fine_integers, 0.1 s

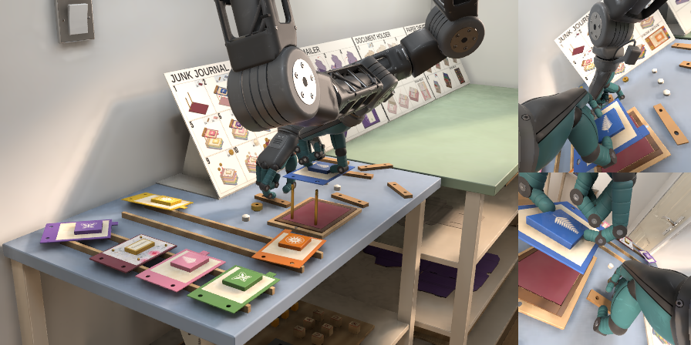R 261 -53 14, 0 0 -100, -18 98 0, 17, tips 17 25 106, 17 69 107, 6 43 74, -10 40 66. L 150 -68 96, 0 0 -100, -96 -29 0, 25, tips 16 -19 106, 17 -74 108, 6 -45 63, -10 -43 56. Base. Camera -704 787 496, 74 -60 -32, -63 -78 0
26054,-5331,1442,-2816,31269,29,1664,1706,2475,10624,1724,6928,10727,620,4350,7426,-997,4022,6612,14968,-6815,9605,25229,-18691,-55,2482,1646,-1949,10642,1673,-7398,10751,620,-4464,6301,-1016,-4343,5566,0,0,0

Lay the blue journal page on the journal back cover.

26040,-5361,1421,-2815,31270,29,1654,1749,2504,10585,1725,6934,10722,621,4349,7416,-997,4024,6681,15030,-6739,9305,25228,-18671,-53,952,1657,-2428,10534,1690,-6978,10652,623,-4469,6297,-1015,-4351,5569,3,-16,1
